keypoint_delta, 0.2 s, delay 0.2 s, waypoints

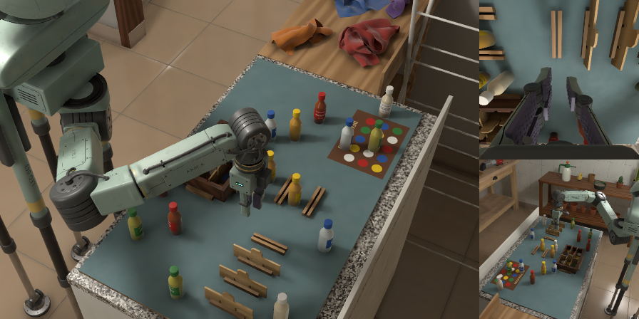R 16 1131 879, 0 100 1, -49 1 -87, 20. Base. Camera 1273, 0 74 67, 100 0 0

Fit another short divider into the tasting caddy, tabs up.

R516515430503501498503501498 B500500500
